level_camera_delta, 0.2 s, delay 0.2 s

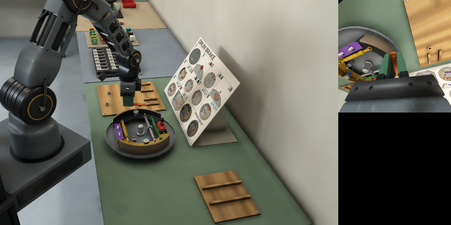R -112 710 1112, 0 100 0, -3 0 100, 15. Base. Camera 807, 4 56 83, 100 -7 0

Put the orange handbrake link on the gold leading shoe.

R530492396500511500493 B500500500
